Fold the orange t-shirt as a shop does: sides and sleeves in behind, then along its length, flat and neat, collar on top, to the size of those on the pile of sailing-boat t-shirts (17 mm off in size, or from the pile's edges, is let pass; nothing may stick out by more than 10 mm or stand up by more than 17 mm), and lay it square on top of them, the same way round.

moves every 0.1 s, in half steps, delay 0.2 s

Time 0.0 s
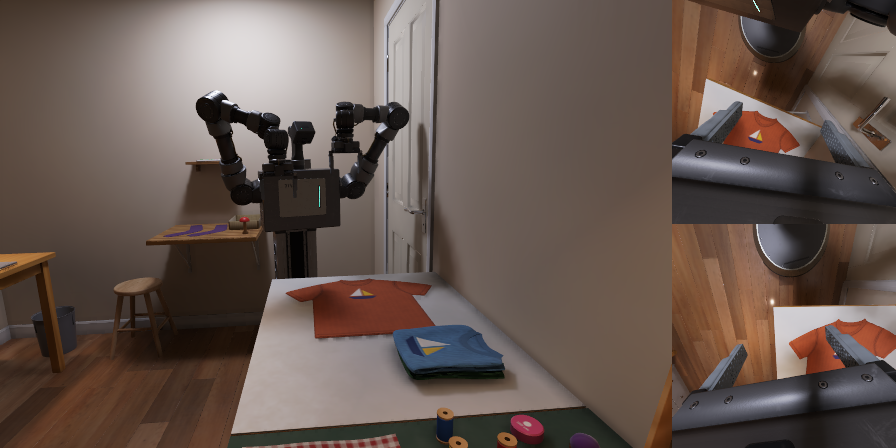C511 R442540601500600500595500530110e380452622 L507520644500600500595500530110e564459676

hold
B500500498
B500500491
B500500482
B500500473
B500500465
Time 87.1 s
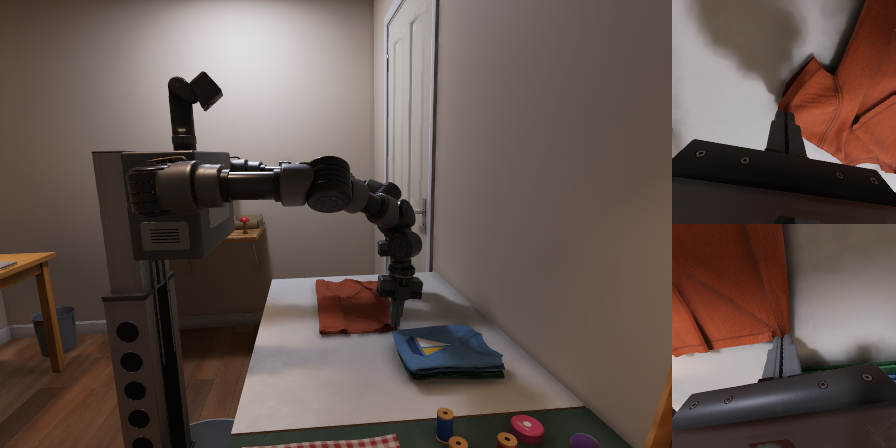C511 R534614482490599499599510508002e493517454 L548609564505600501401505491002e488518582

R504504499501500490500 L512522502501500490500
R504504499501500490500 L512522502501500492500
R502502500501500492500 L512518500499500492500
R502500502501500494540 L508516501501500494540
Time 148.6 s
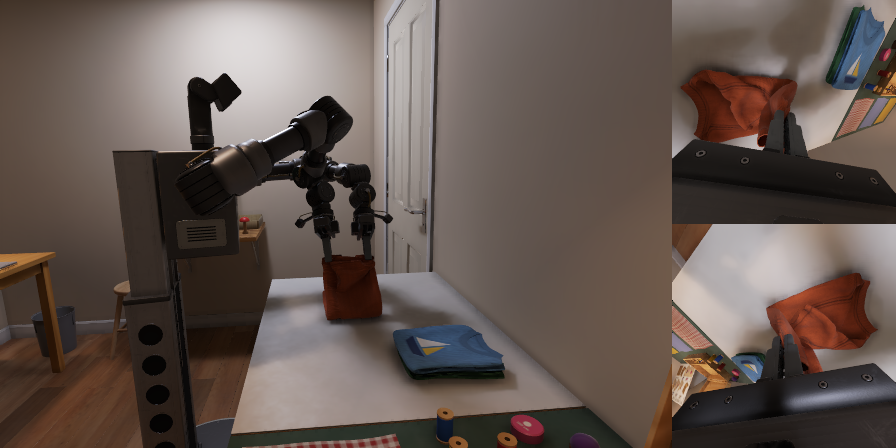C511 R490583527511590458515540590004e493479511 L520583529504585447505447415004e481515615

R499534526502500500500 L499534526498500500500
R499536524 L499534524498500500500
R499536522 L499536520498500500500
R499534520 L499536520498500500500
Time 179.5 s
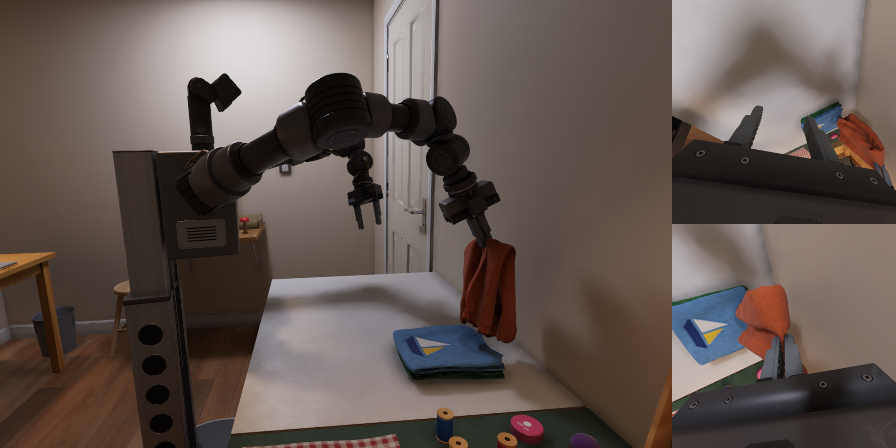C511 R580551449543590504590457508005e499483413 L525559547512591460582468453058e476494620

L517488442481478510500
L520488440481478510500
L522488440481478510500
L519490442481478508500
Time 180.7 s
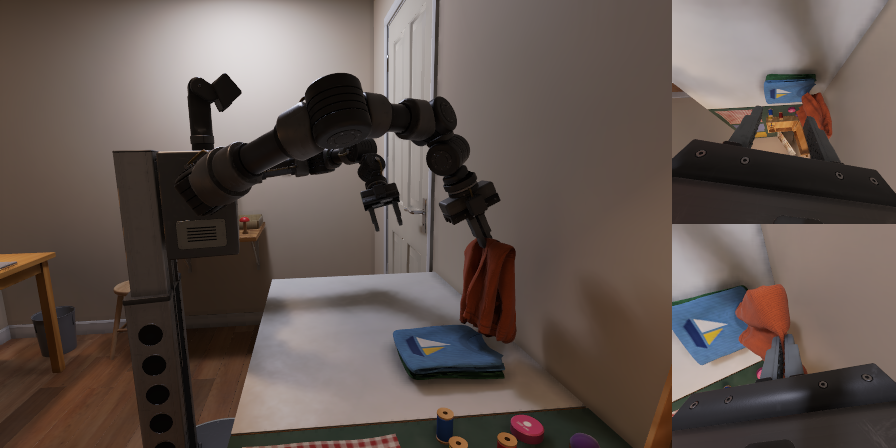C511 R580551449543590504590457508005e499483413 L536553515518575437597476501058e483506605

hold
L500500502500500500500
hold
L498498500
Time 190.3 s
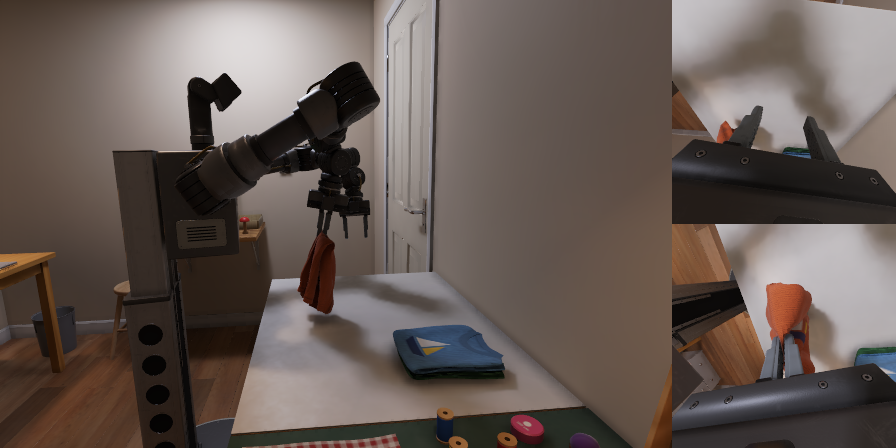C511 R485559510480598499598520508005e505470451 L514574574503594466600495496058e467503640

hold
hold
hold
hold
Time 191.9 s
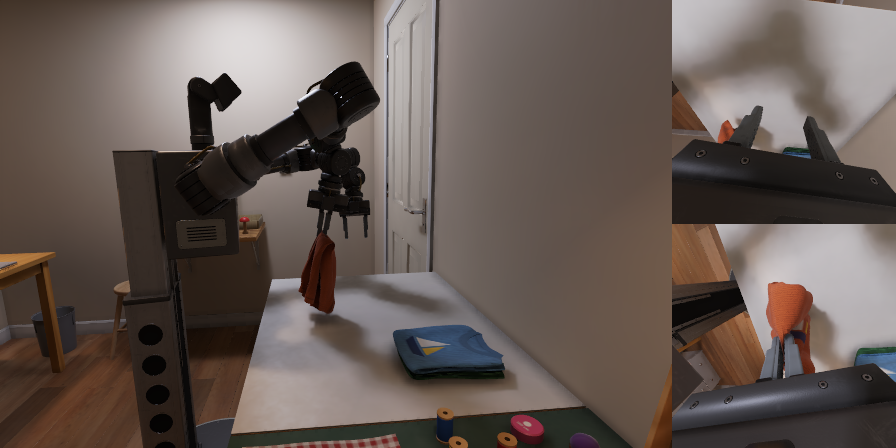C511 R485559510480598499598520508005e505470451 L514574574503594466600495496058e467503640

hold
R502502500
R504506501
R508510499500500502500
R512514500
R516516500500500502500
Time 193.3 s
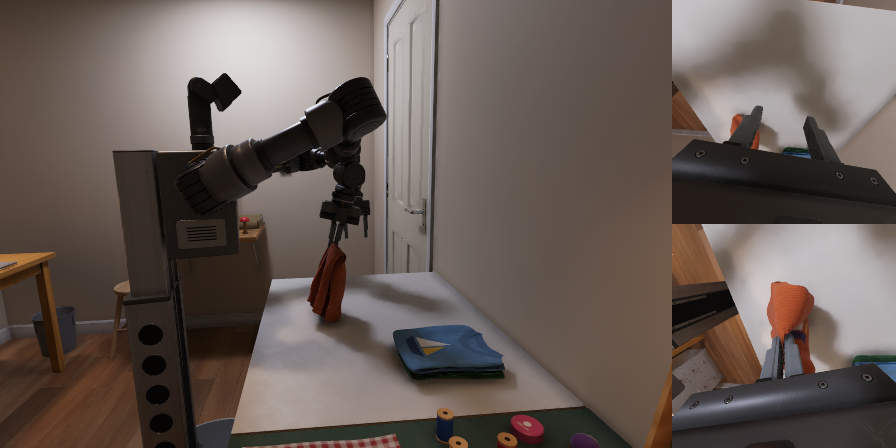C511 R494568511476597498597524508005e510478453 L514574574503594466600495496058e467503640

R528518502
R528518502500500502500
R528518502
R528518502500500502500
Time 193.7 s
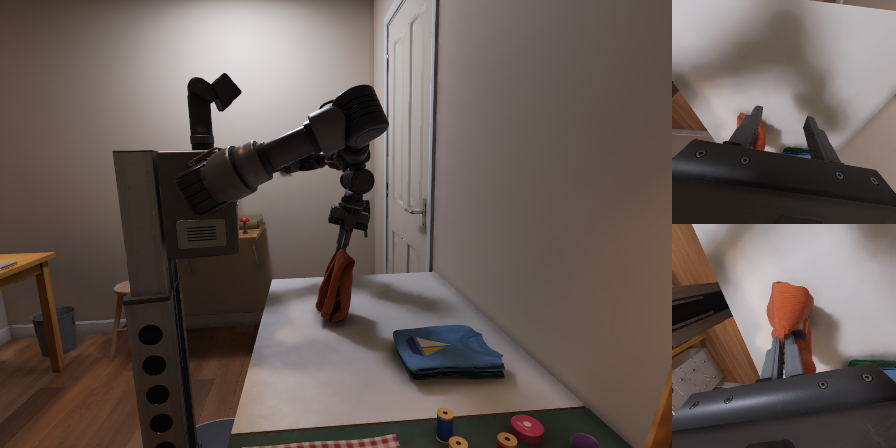C511 R500572511474596498596526508005e511482455 L514574574503594466600495496058e467503640

R528518504500500502500
R528518504500500502500
R528518504500500502500
R526518503500500502500
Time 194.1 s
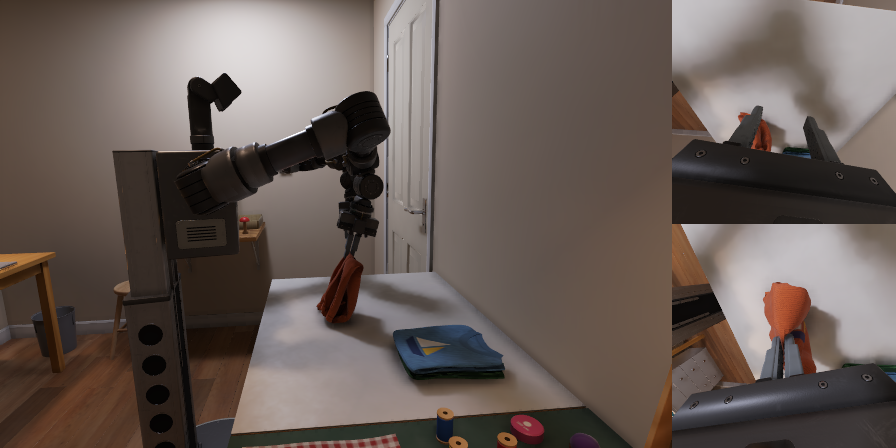C511 R506576512472596498596528508005e513485457 L514574574503594466600495496058e467503640

R526520501500500502500
R526522501
R526522503
R526522503500500502500
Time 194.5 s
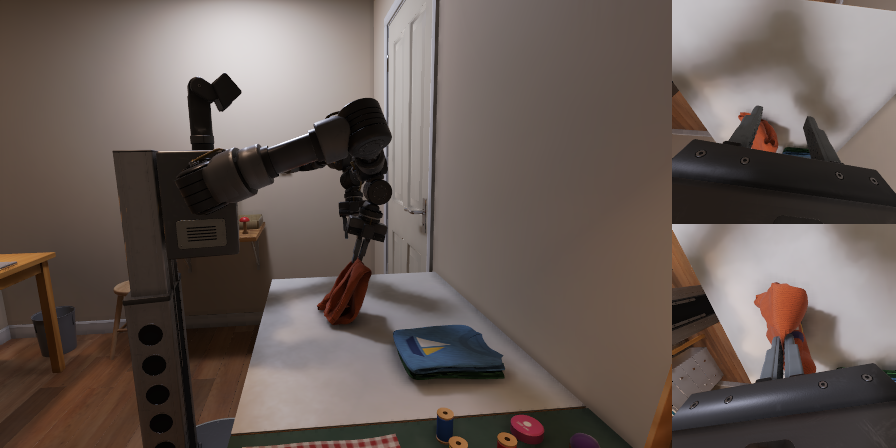C511 R512580512471596498595530508005e514488460 L514574574503594466600495496058e467503640

R524522503
R524522501
R524522501
R524522501
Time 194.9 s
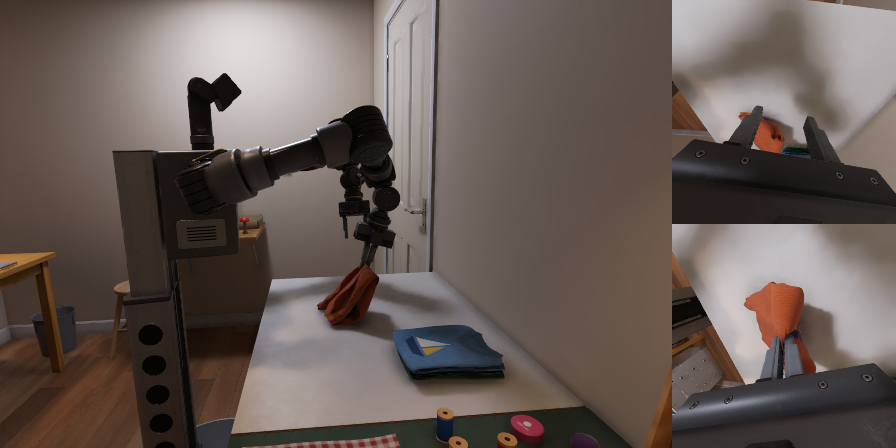C511 R517585513469595497595531508005e515491463 L514574574503594466600495496058e467503640

R524524503
R524524503500500502500
R524524503
R524524501
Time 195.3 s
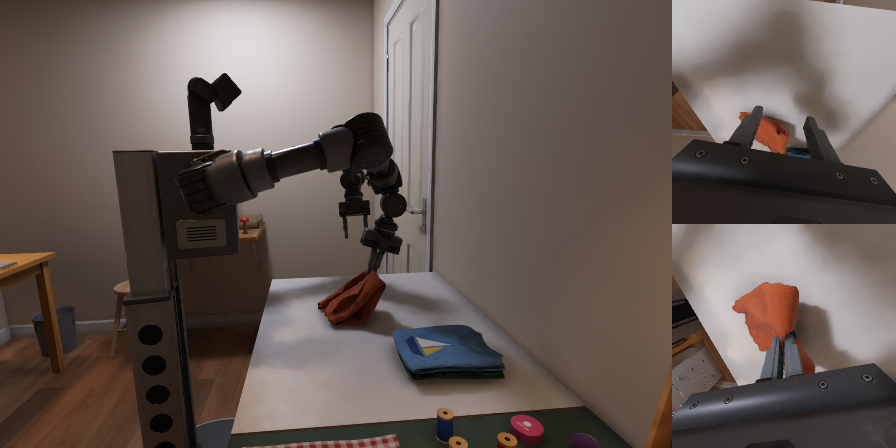C511 R522590513469595497595531508005e515495466 L514574574503594466600495496058e467503640

R524524501
R524522503
R524522503
R524522503500500502500
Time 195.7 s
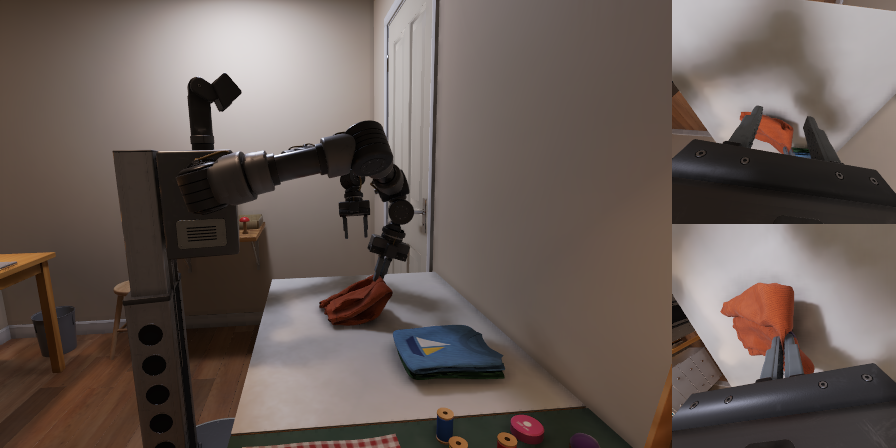C511 R527595514468595497595532508005e516499470 L514574574503594466600495496058e467503640

R524524503e501528522
R524526501e501532520
R524524501
R524522501
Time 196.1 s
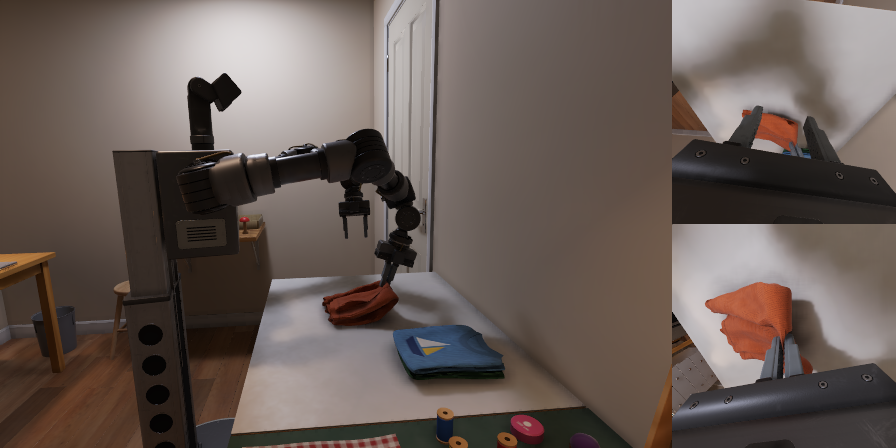C511 R532600514468595497594533508005e516505475 L514574574503594466600495496058e467503640

R524522503
R522522503e499532522
R520522503e499534522
R518518500
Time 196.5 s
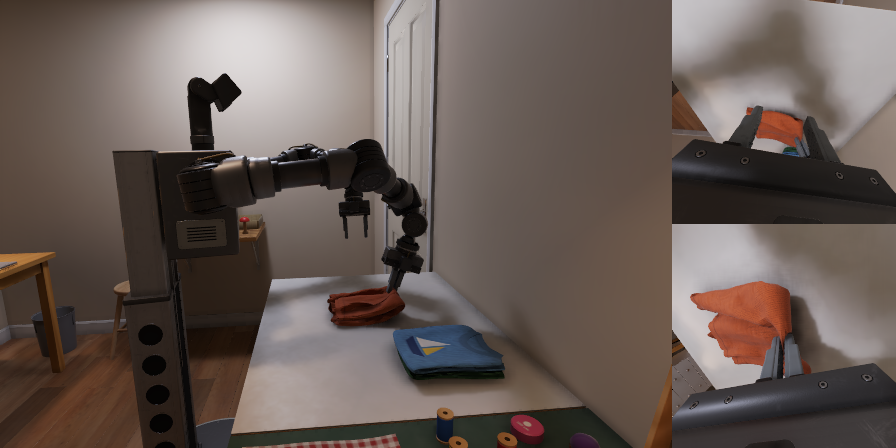C511 R537605515468595497594533508005e516510480 L514574574503594466600495496058e467503640

R514514502
R510512501
R508508501
hold
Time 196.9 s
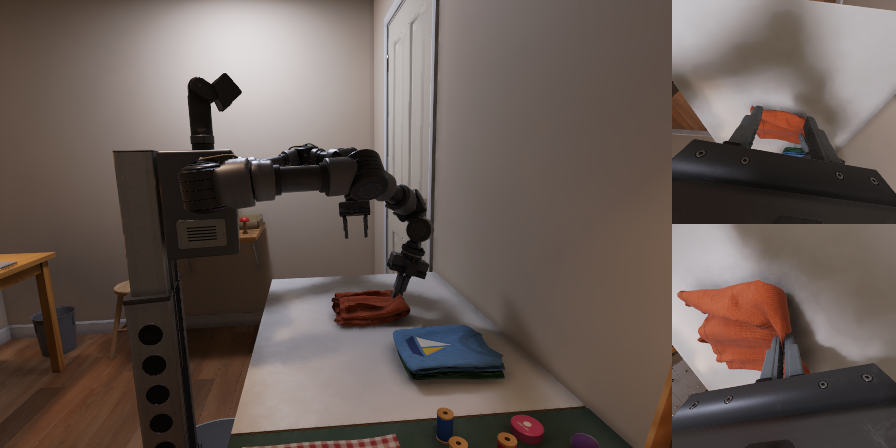C511 R541608515468595497594533508005e515515484 L514574574503594466600495496058e467503640

hold
R500500500
hold
hold
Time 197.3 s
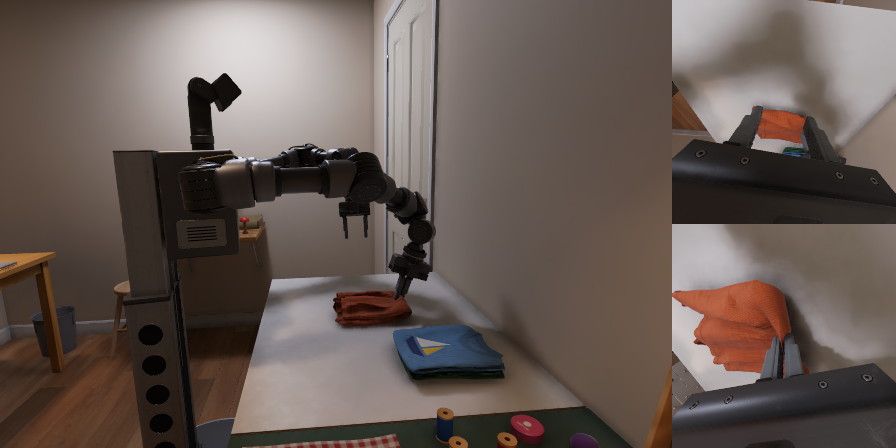C511 R541609515468595497594532508005e515515485 L514574574503594466600495496058e467503640

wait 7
R504508501
R508514501
R508518501
R508514501500498500540
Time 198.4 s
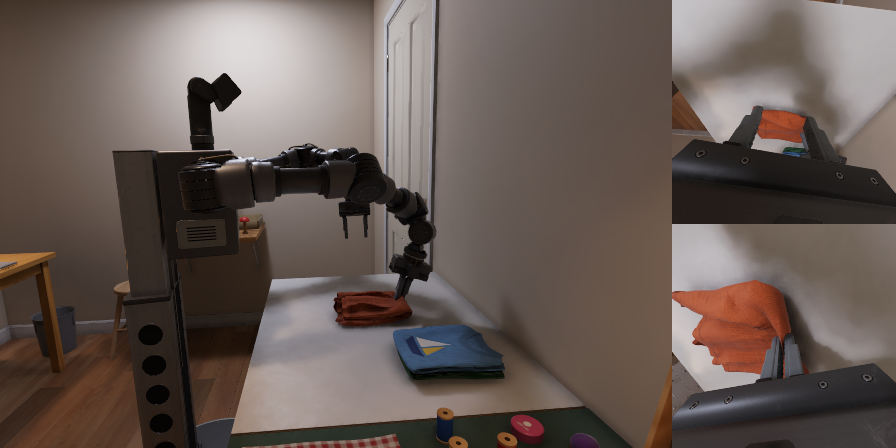C511 R542611515468595497594533508005e514517486 L514574574503594466600495496058e467503640

R506506501500498500540
R506498499500500498540
R504494501500500500540
R504492501500500500526
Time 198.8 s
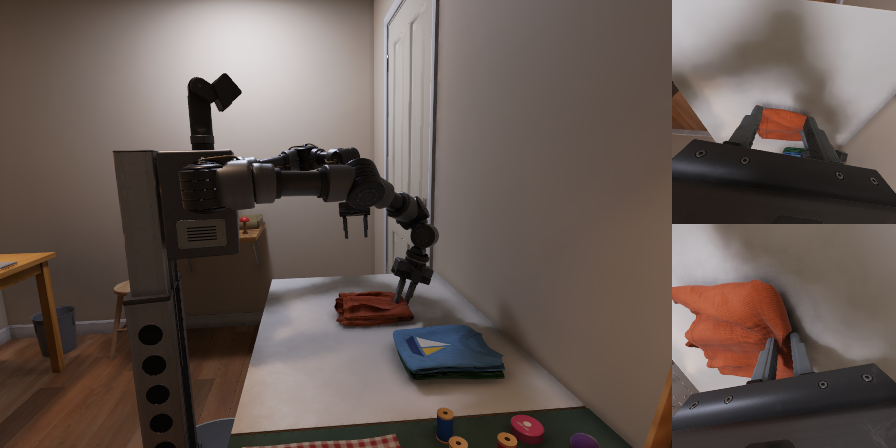C511 R544612515468595497594532508034e514519488 L514574574503594466600495496058e467503640

R504492501
R506490499
R506484501501500496500
R506474501501500492500
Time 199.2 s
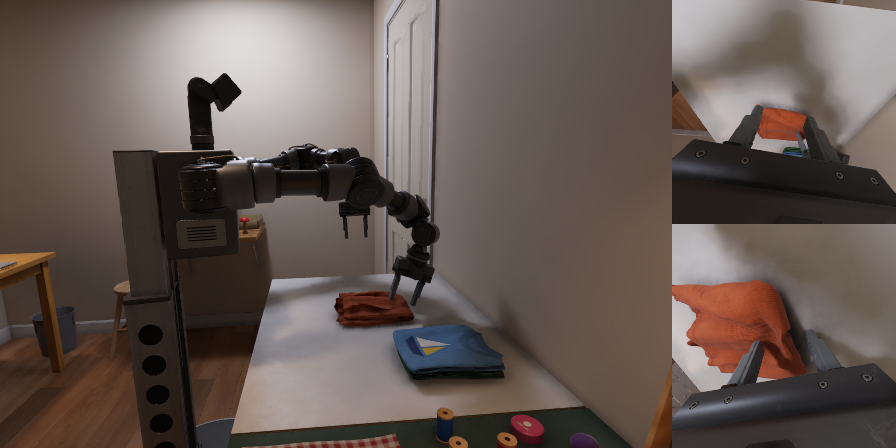C511 R545611515468595497594532508060e514518489 L514574574503594466600495496058e467503640

R506462497502500486500
R505450493502500482500
R496436483503500476500
R483430476503500474500
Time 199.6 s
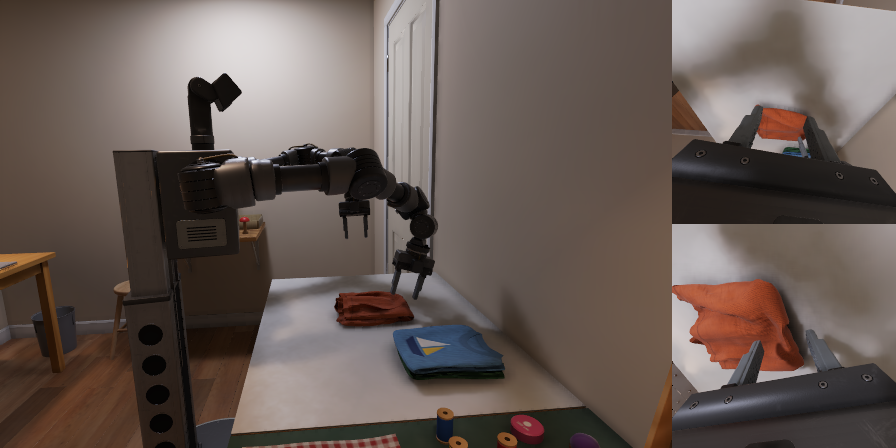C511 R546603515476597498597524509060e516510481 L514574574503594466600495496058e467503640

R468430466503500474500
R457436458503500476500
R444444447502500482500
R437452438501500490500
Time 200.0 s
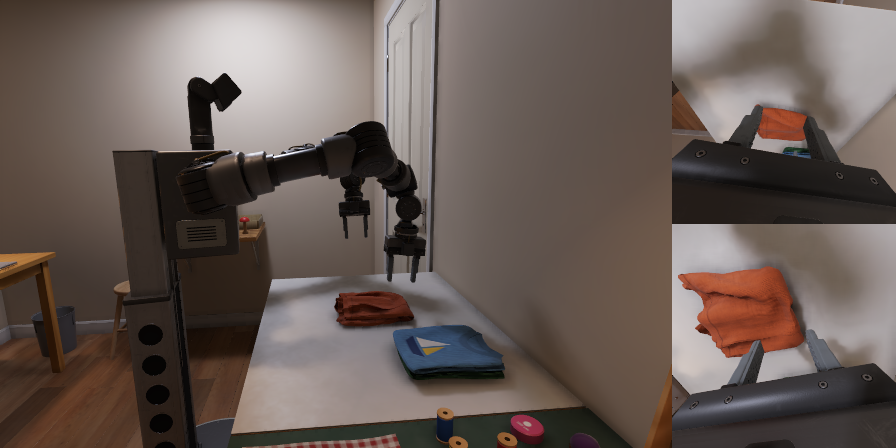C511 R541589508495600500600505509060e516495459 L514574574503594466600495496058e467503640

R434464433
R436472433498500500500
R445482441
R458488452
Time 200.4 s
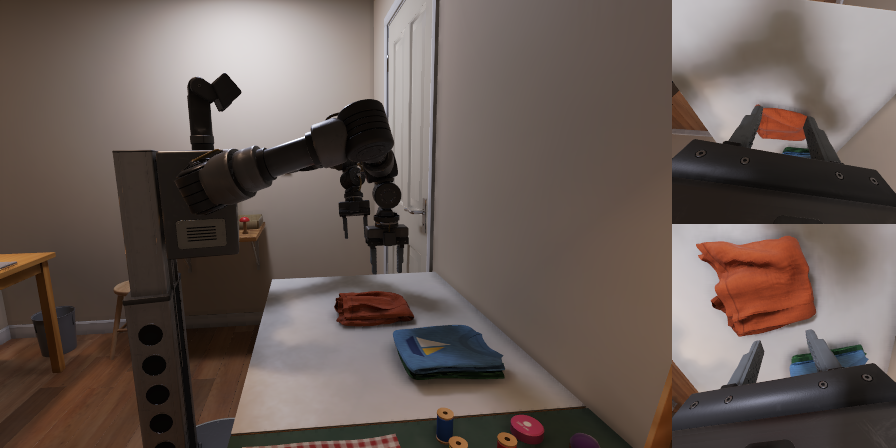C511 R528581495501600501600499509060e512488440 L514574574503594466600495496058e467503640

R472494466
R482498480
R491500491500500502500
hold
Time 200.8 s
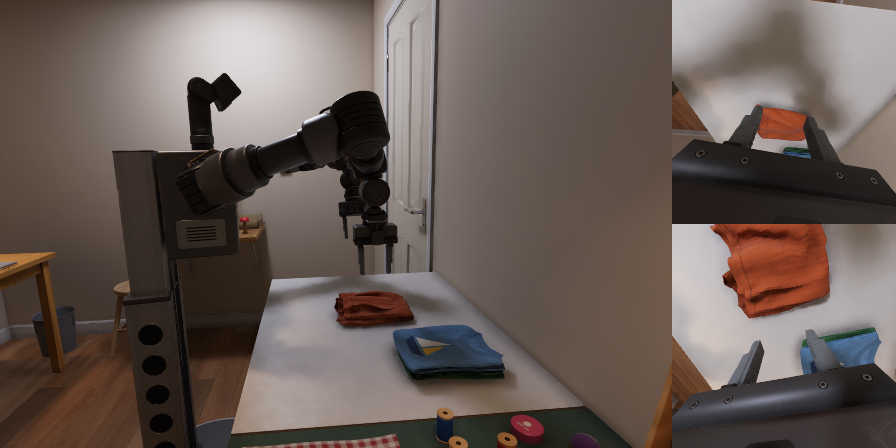C511 R521579488501600500600499509060e509487432 L514574574503594466600495496058e467503640

hold
R495500507 L500500502500504500500
R490502515500500500497 L500500502502508498500
R483502524 L499500504502512498500
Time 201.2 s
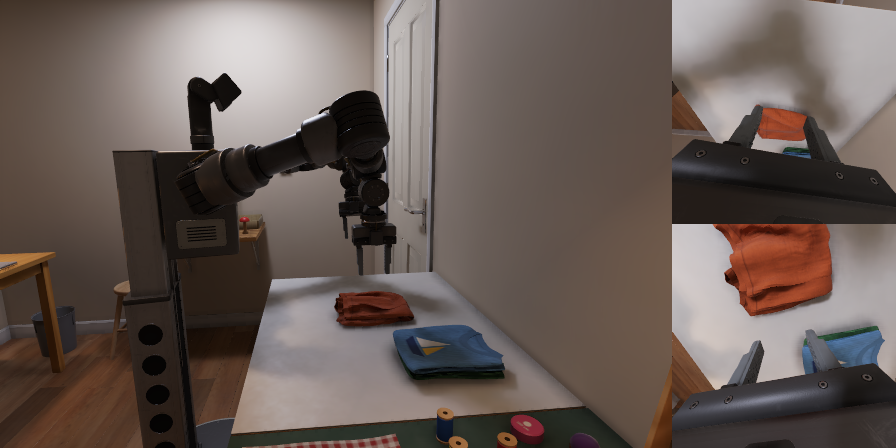C511 R521579488500600500600500509060e509487432 L514574574503594466600495495058e467503640

R478504533 L499500506502516496500
R472508543 L501500510503520494500
R467512550500500500496 L500500512505522495500
R465514552 L500500512505524495500
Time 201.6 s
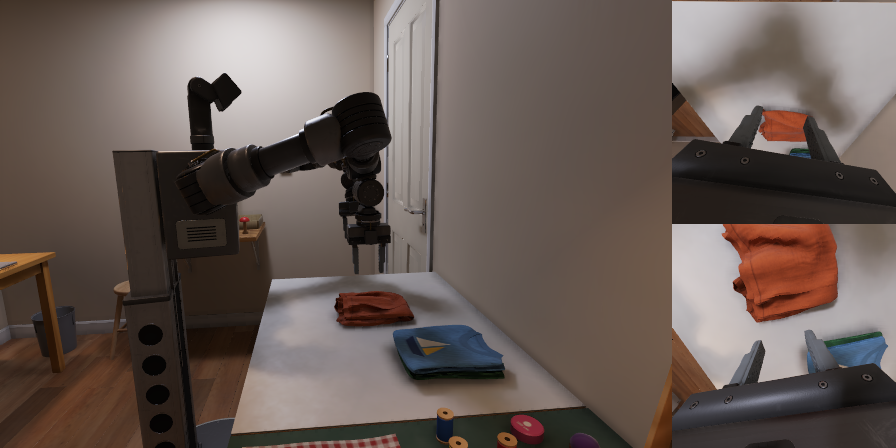C511 R517580494501600500600499509057e511487438 L514574575502595467598492483058e467502639

R467516554 L501500510505526493500
R469520555e508504564 L501500510505528493500
R469522555500500498495e508508564 L501500510507528495500
R471524553e508514562 L500500512507528495500
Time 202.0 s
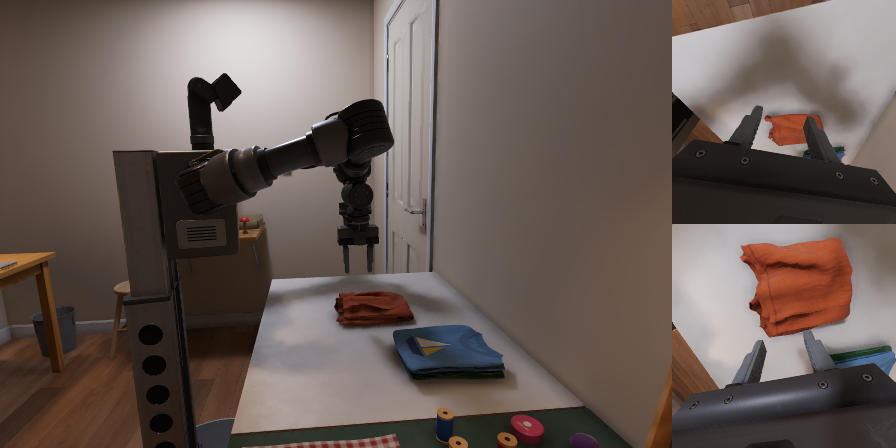C511 R510584505501600500600499509053e513489450 L514574578501596471593489465058e467500638

R473526551e506518561 L500498512505528493500
R478528550 L500500512505528493500
R478528548500500500496 L500500512505526493500
R480528550 L501500510505526495500
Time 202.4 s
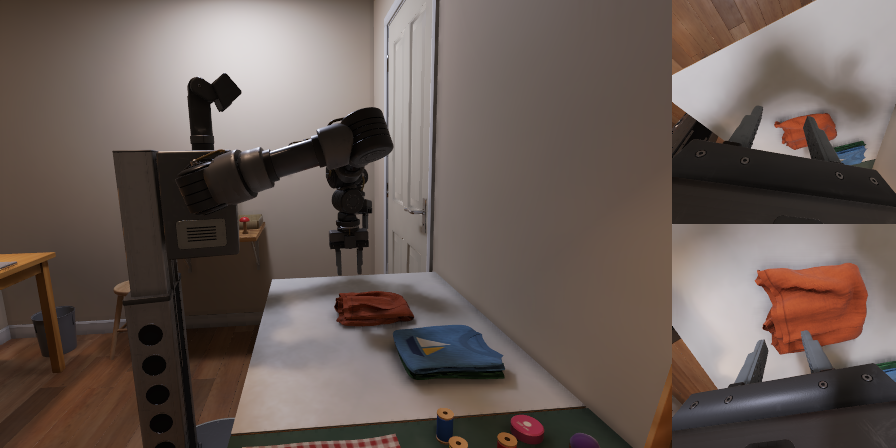C511 R504589516501600500600499508048e515492463 L514574580499597474584487447058e468497637

R482530550 L501500510507528495500
R481536552 L500500512507528493500
R484540550500500498500 L500500512505526493500
R484544548 L500500512505526495500
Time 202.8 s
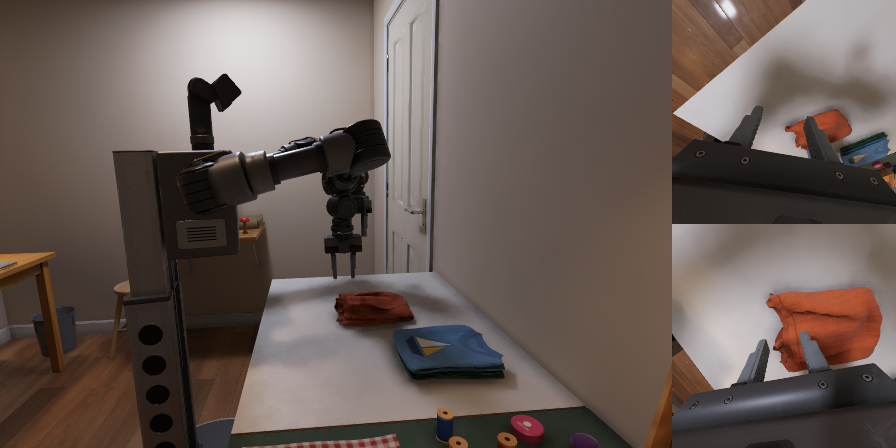C511 R500596527501600500600499509044e515498475 L514574582499598479571486431058e468495635

R487548543 L502498512505528495500e499482494
R493550527 L503498510505526493500
R497550512502500498500 L501500508505524495500
R498546504 L501500506505522495500
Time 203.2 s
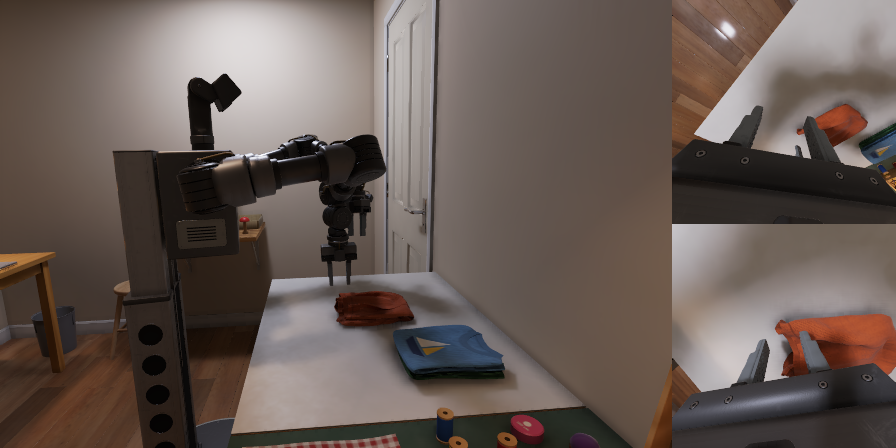C511 R498605535502600499600498509044e514506485 L515574585500598482556485418058e468492635

R500540502 L501500506504518497500
R500532500 L499500506502514496500
R500524500 L499500504502510498500
R500512500
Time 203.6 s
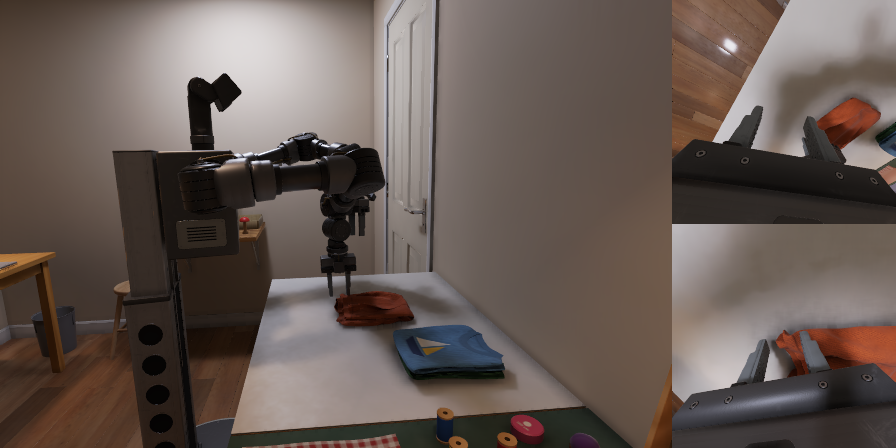C511 R498614536503600500600497509044e514513487 L515574586501599485544486411058e467491634

hold
L500500500
hold
hold
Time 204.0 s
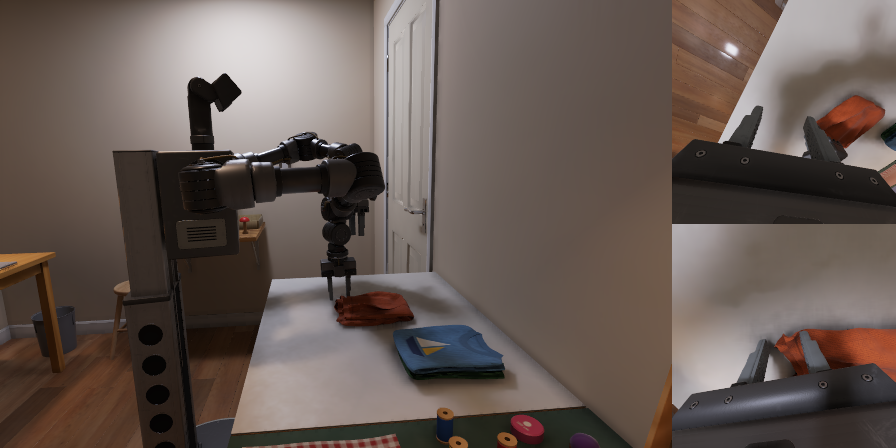C511 R498616536503600500600497509044e514514487 L515574587501599485542486410058e468491634

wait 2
R500502500
R500504500
hold
R500504500
R500506500
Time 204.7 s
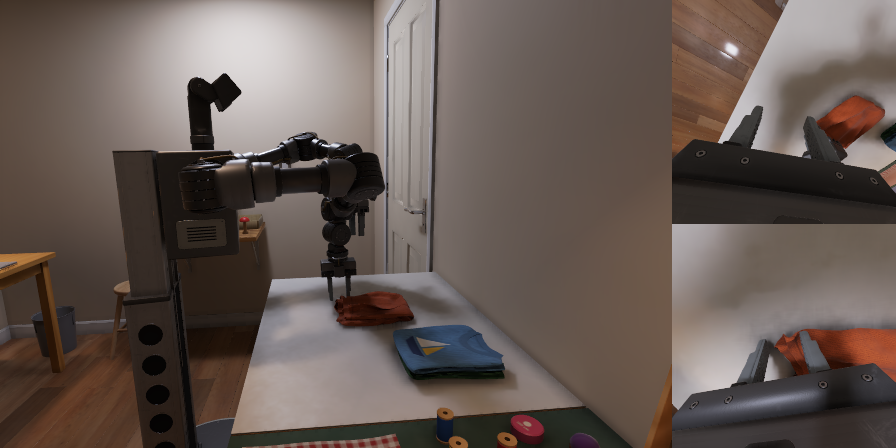C511 R498616536503600500600497509044e514515487 L515574587501599485542486410058e468491634

R498506500
R498506500
R500504500
R500506500
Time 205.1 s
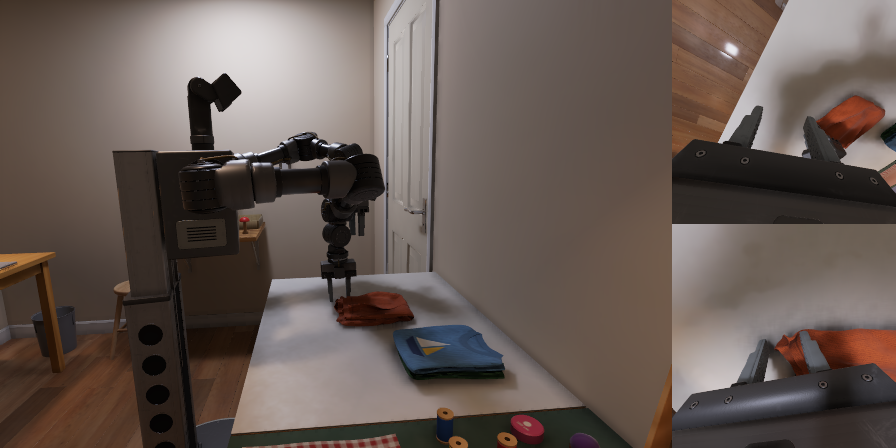C511 R498617536503600500600497509044e514516487 L515574587501599485542486410058e468491634

hold
hold
R500504500
hold
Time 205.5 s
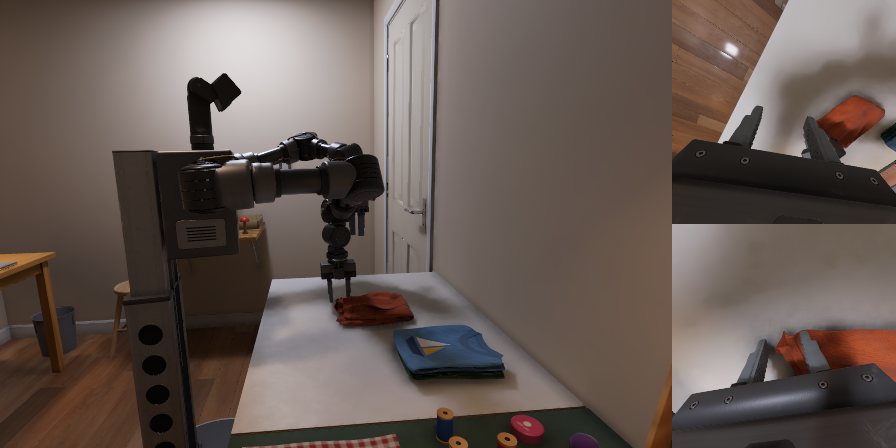C511 R498617536503600500600497509044e514516487 L515574587501599485542486410058e468491634

hold
hold
R500504500500500502493
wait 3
R498504500500500502493
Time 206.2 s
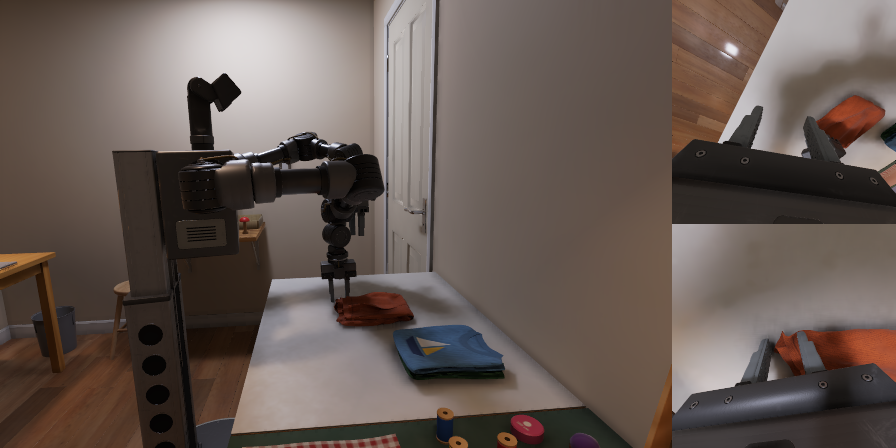C511 R498617536503600500600497509037e514516488 L515574587501599485542486410058e468491634

hold
hold
hold
R498506500500500500493
hold
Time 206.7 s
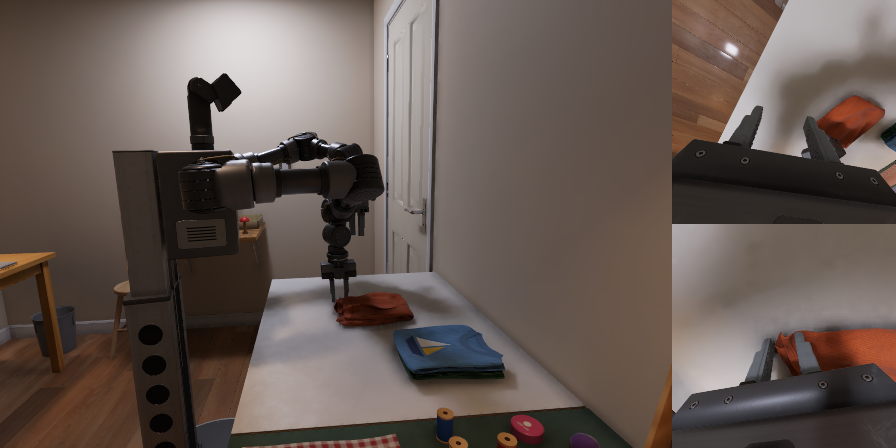C511 R498617536503600500600497509030e514516488 L515574587501599485542486410058e468491634

R498504500500500502497
R500504500502500502490
hold
R498504498500500502509
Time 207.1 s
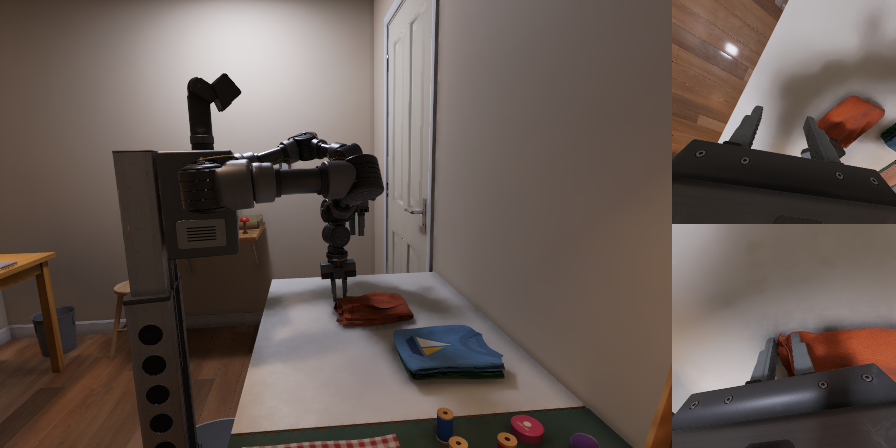C511 R498617536503600500600497509015e514516488 L515574587501599485542486410058e468491634

hold
hold
R500506500
hold
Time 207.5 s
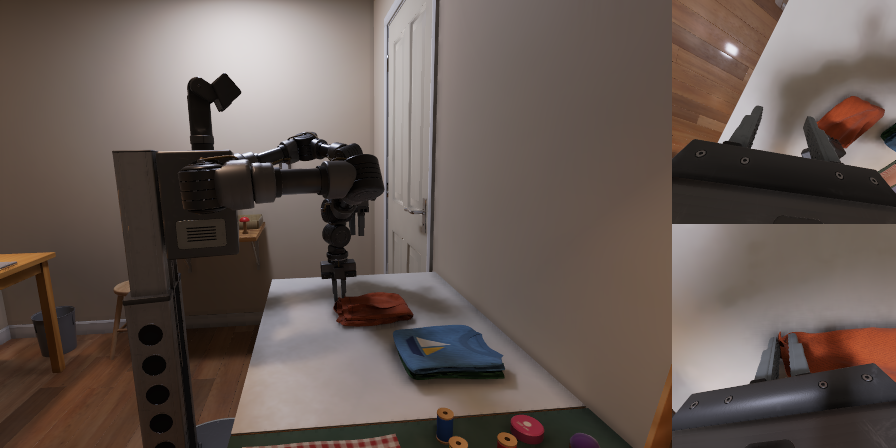C511 R498617536503600500600497509022e514516488 L515574587501599485542486410058e468491634

R502504500502500500493
hold
R502504500500500500500
hold
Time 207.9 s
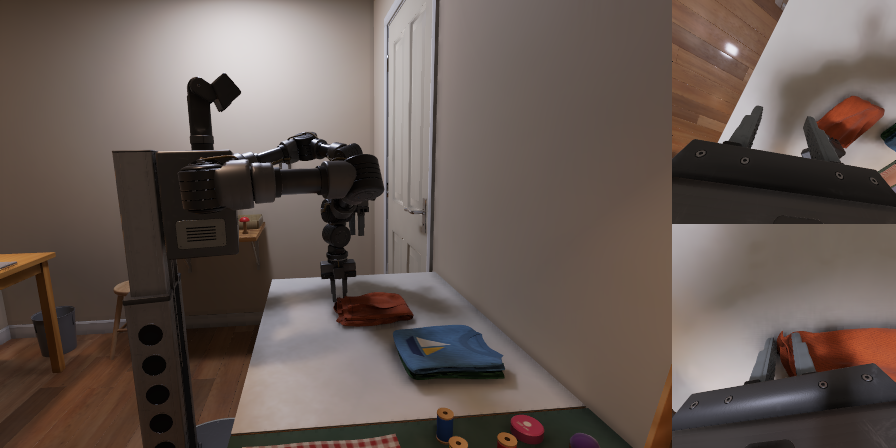C511 R498617536503600500600497509016e514516487 L515574587501599485542486410058e468491634

R500506500500500500494
R500504500
R498504498500500502496
hold
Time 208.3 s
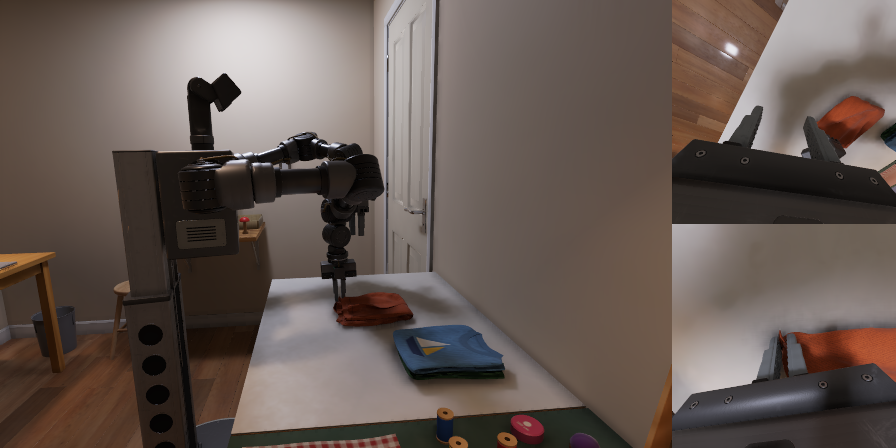C511 R498617536503600500600497509010e514516488 L515574587501599485542486410058e468491634

R500506500500500502497
hold
R500504500
hold
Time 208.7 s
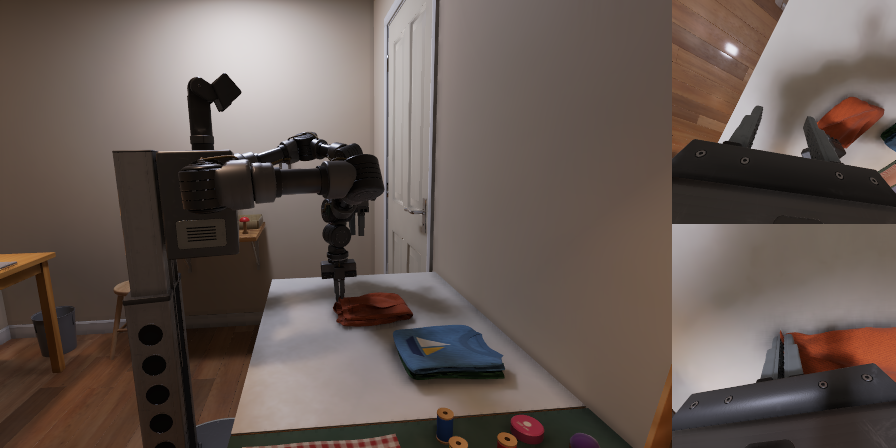C511 R498617536503600500600497509004e514516488 L515574587501599485542486410058e468491634

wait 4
R500498498
R500488498
R502474500
R502464500
